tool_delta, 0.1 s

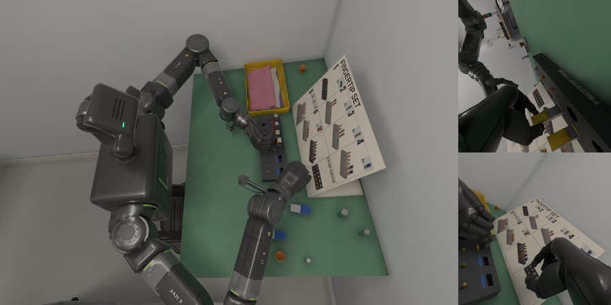R 117 715 268, 29 90 32, 60 -44 67, 9, tips 15 30 124, 15 64 125, 6 44 74, -10 40 66, -21 39 59. L 75 759 414, 93 35 -1, 3 -4 100, 7, tips 16 -30 124, 16 -60 126, 7 -45 63, -10 -43 56, -22 -42 51. Base. Camera 846, -13 89 45, 99 14 0

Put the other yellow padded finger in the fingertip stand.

R500500500500500500501t500501500i500500500m500500500r500500499l500500500 L504500501500500500493t500487496i502513496m500500500r500500500l501501501 B500500500
